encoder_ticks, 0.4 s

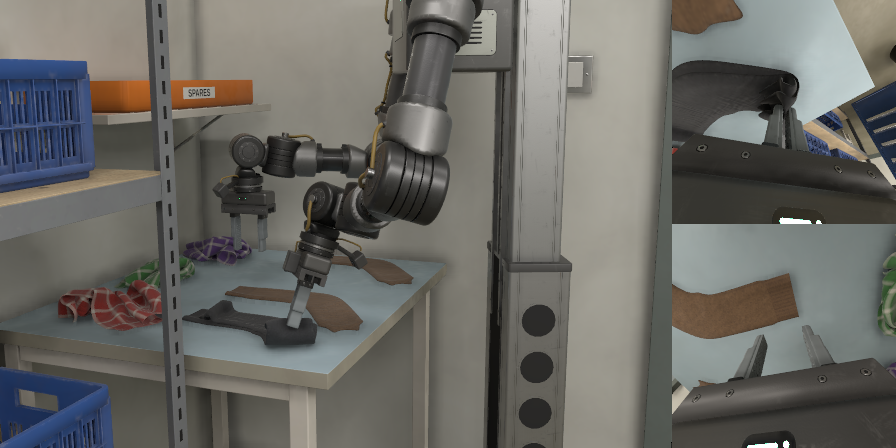R joints 6 -2 -8 95 -6 -102 126, 446 -193 881, 0 0 -100, 93 -37 0, 50. L joints 13 29 -81 106 33 -85 57, 328 186 829, 32 18 -93, -19 97 13, 6. Torso joints 945. Base. Camera 242 1485 1236, 1 -98 -18, -100 -1 -1
2117,2026,1960,3134,1978,888,3479,50,2197,2383,1128,3251,2429,1078,2694,6,945,0,0,2048

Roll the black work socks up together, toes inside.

2118,2025,1960,3132,1978,889,3479,50,2321,2268,978,3128,2404,869,2767,5,945,0,0,2048
